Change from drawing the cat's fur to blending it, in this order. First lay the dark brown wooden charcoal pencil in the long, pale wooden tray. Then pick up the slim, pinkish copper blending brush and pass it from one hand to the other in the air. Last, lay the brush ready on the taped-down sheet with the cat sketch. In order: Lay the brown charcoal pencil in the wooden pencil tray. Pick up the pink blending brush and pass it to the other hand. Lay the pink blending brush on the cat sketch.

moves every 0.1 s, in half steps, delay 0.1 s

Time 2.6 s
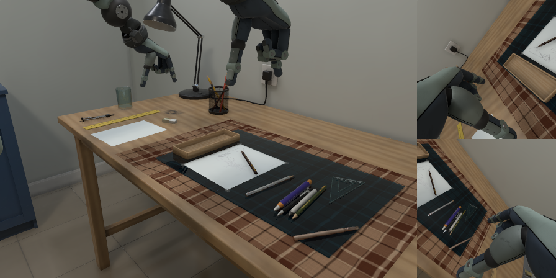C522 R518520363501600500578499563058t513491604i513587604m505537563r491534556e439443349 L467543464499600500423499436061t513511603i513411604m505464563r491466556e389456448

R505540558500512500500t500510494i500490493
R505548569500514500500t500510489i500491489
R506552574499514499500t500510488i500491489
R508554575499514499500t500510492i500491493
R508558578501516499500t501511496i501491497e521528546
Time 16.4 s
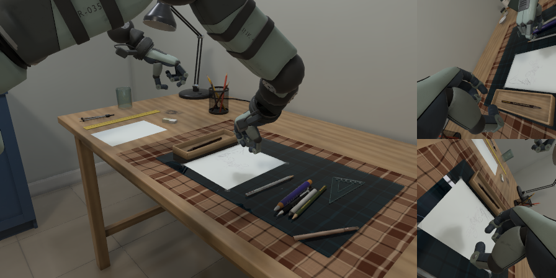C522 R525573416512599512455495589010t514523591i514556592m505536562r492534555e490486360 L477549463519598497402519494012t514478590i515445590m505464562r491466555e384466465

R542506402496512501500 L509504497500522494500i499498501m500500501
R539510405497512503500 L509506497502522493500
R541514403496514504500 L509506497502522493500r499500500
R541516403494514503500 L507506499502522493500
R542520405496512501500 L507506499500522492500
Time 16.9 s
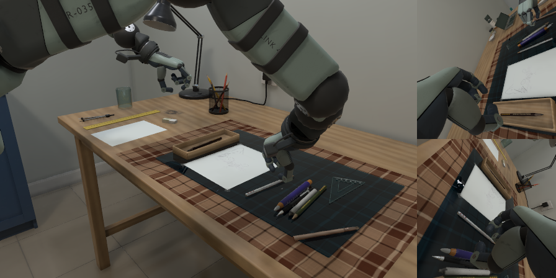C522 R537576389510599507466497594010t514523591i514556592m505536562r492534555e495487346 L480550462524597494404524515012t514478590i514443592m505464563r492466556e385471469

R539526408496512501500 L508504500500522492500
R533534419496512501500 L509504497500520494500
R526538434496510501500 L506504497500518494500
R517534459499506501500 L504504499502514496500
R508530482500504500500 L501502501500508497500
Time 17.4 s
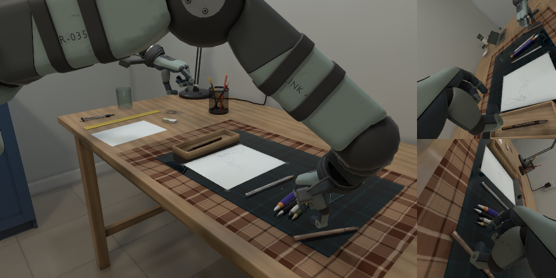C522 R547585367509600502476500597010t514523591i514556592m505536562r492534555e499496333 L483552462528595489411530533012t514478590i514443592m505464563r491466556e387477473

R502516493
R497502500 L497498500
hold
L496498498500502500500
hold
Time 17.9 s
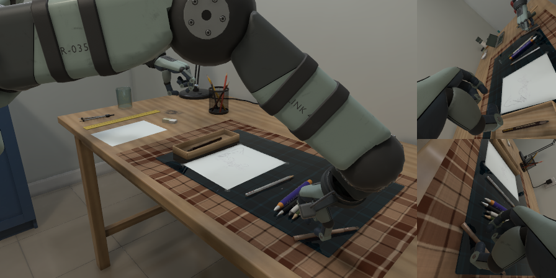C522 R547589365509600502477500597010t514523591i514556592m505536562r492534555e500500331 L483552462528595488412531535012t514478590i514443592m505464563r491466556e388478473

R497498500
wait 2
R497498503
hold
L496498501
hold
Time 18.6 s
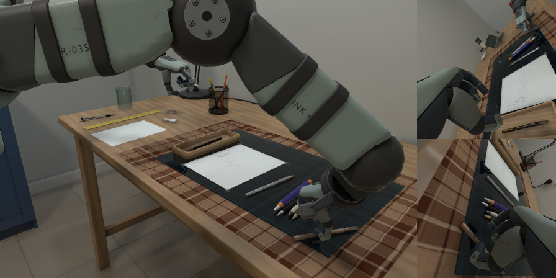C522 R548589366509600502477500597010t514523591i514556592m505536562r492534555e500501331 L483552461528595488412530536012t514478590i514443592m505464563r491466556e388478473

L496498498
hold
R499500501 L497498500
R500504500
R500508500499502499500
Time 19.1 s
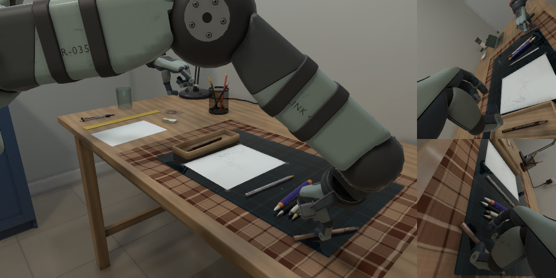C522 R548589366509600502477500597010t514523591i514556592m505536562r492534555e500501331 L483552461528595488412530536012t514478590i514443592m505464563r491466556e387478473

R499508501
R497508500
R497508500
R497508500
R497508500
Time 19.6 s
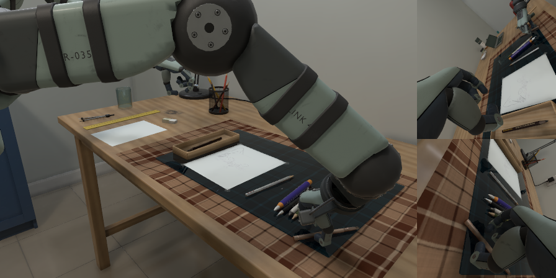C522 R548592366510600502478500598010t514523591i514556592m505536562r492534555e500503332 L483552461528595488412530536012t514478590i514443592m505464563r491466556e387478473

R497508500
R497498500
R496496498
hold
hold
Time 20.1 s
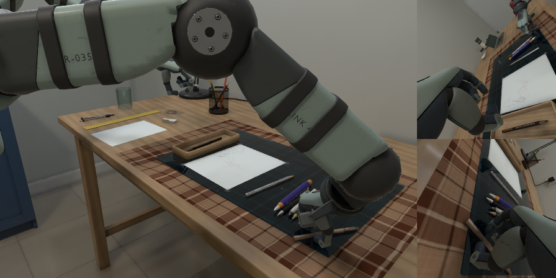C522 R548593366510600502478500598010t514523590i514556592m505536562r492534555e500504332 L483552461528595488412530536012t514478590i514443592m505464563r491466556e387478473

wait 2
Ri500499500
Rt500504500i500496500
Ri501495500
Rt500504500i501495500
Ri501495500
Ri500495500
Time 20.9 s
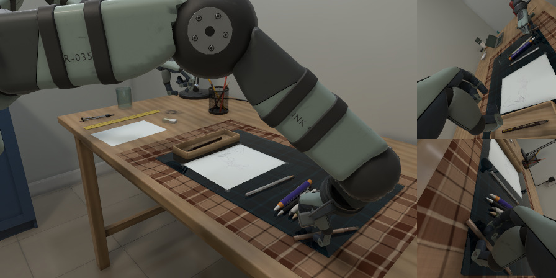C522 R548593366510600502478500598004t515527591i515551592m505536562r492534555e500504332 L483552461528595488412530536012t514478590i514443592m505464563r491466556e387478473

Rt500502500i500495500
Rt500503500i500495500
Rt500504500i500497500
Rt500501499i500499499
Rt501503497i501497497m500500498r500500498
